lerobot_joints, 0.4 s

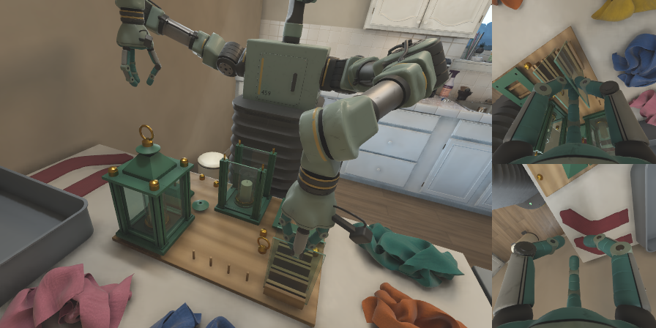R joints 145 67 -123 115 -107 122 -121, 370 -371 360, 0 0 -100, 55 -83 0, 34, tips 0 -25 146, 22 13 146, -22 13 146. L joints 105 20 -126 62 -87 86 8, 624 197 176, -2 1 -100, 100 0 -2, 0, tips 0 9 146, 5 -4 145, -6 -4 144. Torso joints 392. Base. Camera 963 186 530, -83 -27 -50, -36 93 9
{"right_j1.pos": 144.7, "right_j2.pos": 66.6, "right_j3.pos": -122.6, "right_j4.pos": 115.1, "right_j5.pos": -106.7, "right_j6.pos": 122.3, "right_j7.pos": -121.2, "right_grip.pos": 24, "right_thumb_x.pos": 0.0, "right_thumb_y.pos": -24.9, "right_thumb_z.pos": 146.2, "right_index_x.pos": 22.3, "right_index_y.pos": 12.6, "right_index_z.pos": 146.3, "right_middle_x.pos": -21.6, "right_middle_y.pos": 12.9, "right_middle_z.pos": 146.3, "left_j1.pos": 105.1, "left_j2.pos": 20.1, "left_j3.pos": -125.7, "left_j4.pos": 62.2, "left_j5.pos": -86.9, "left_j6.pos": 85.9, "left_j7.pos": 7.8, "left_grip.pos": 0, "left_thumb_x.pos": 0.0, "left_thumb_y.pos": 9.0, "left_thumb_z.pos": 145.7, "left_index_x.pos": 4.5, "left_index_y.pos": -3.9, "left_index_z.pos": 145.1, "left_middle_x.pos": -6.0, "left_middle_y.pos": -4.2, "left_middle_z.pos": 144.1, "t1.pos": 391.6, "forward.pos": 0.0, "left.pos": 0.0, "turn_left.pos": 0.0}

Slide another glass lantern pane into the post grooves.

{"right_j1.pos": 144.7, "right_j2.pos": 66.6, "right_j3.pos": -122.6, "right_j4.pos": 115.2, "right_j5.pos": -106.7, "right_j6.pos": 122.3, "right_j7.pos": -121.2, "right_grip.pos": 24, "right_thumb_x.pos": 0.0, "right_thumb_y.pos": -24.9, "right_thumb_z.pos": 146.2, "right_index_x.pos": 22.5, "right_index_y.pos": 13.3, "right_index_z.pos": 146.3, "right_middle_x.pos": -21.9, "right_middle_y.pos": 13.0, "right_middle_z.pos": 146.4, "left_j1.pos": 113.9, "left_j2.pos": 19.0, "left_j3.pos": -126.2, "left_j4.pos": 59.4, "left_j5.pos": -85.3, "left_j6.pos": 96.9, "left_j7.pos": 0.4, "left_grip.pos": 13, "left_thumb_x.pos": 0.0, "left_thumb_y.pos": -11.7, "left_thumb_z.pos": 132.5, "left_index_x.pos": -18.6, "left_index_y.pos": 11.1, "left_index_z.pos": 125.0, "left_middle_x.pos": 16.6, "left_middle_y.pos": 9.3, "left_middle_z.pos": 126.0, "t1.pos": 391.7, "forward.pos": 0.0, "left.pos": 0.1, "turn_left.pos": 0.0}
